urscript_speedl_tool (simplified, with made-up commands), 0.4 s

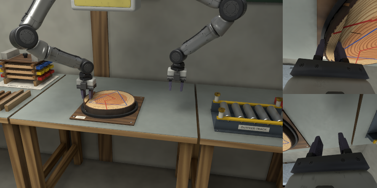R 190 500 1228, -1 100 0, 99 1 -16, 46. L -291 583 1289, 0 100 0, 99 0 -16, 30. Base. Camera 1454, 1 40 92, 100 -2 0

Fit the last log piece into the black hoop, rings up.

right: speedl(in_tool([0.000, 0.000, 0.000, 0.00, 0.00, 0.00]), a=5)
right: rq_move(129)
left: speedl(in_tool([0.000, 0.001, 0.014, 0.00, 0.00, 0.00]), a=5)
left: rq_move(133)
set_base([0.000, 0.000, 0.000])
